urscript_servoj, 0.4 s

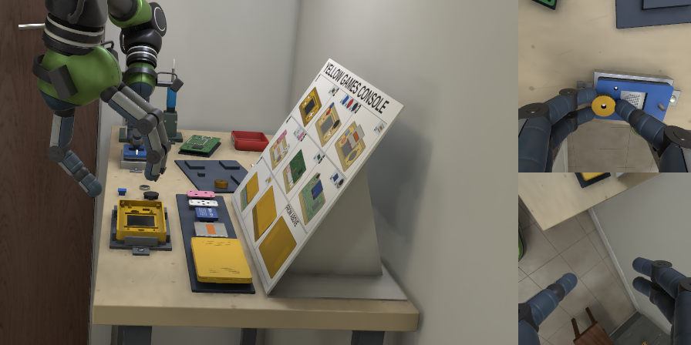R joints -12 -5 105 9 -112 13, 455 -121 189, 44 10 -89, 90 -3 44, 59, tips 0 -38 145, 12 38 147, -12 38 147. L joints 77 23 43 21 -100 31, 213 623 44, -1 0 -100, 35 -94 0, 19, tips 0 19 144, 12 -17 146, -12 -17 145. Torso joints 832. Base. Camera 761 -966 443, -17 95 -26, 97 20 9
servoj([-0.2142, -0.0908, 1.8385, 0.1583, -1.9627, 0.2314]) # right
rq_move(135) # right
set_thumb([0.000, -0.038, 0.145]) # right
set_index([0.012, 0.038, 0.147]) # right
set_middle([-0.012, 0.038, 0.147]) # right
servoj([1.3408, 0.4043, 0.7435, 0.3621, -1.7434, 0.5403]) # left
rq_move(217) # left
set_thumb([0.000, 0.019, 0.144]) # left
set_index([0.012, -0.017, 0.146]) # left
set_middle([-0.012, -0.017, 0.145]) # left
set_torso([0.832])
set_base([0.000, 0.000, 0.0000])

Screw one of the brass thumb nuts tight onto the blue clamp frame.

servoj([-0.2154, -0.0897, 1.8372, 0.1578, -1.9626, 0.2326]) # right
set_thumb([0.000, -0.039, 0.145]) # right
set_index([0.012, 0.039, 0.146]) # right
set_middle([-0.012, 0.039, 0.146]) # right
servoj([1.4180, 0.1801, 1.0737, 0.7231, -1.3335, 1.3635]) # left
rq_move(220) # left
set_thumb([0.000, 0.018, 0.144]) # left
set_middle([-0.012, -0.016, 0.146]) # left
set_base([0.000, 0.000, -0.0004])
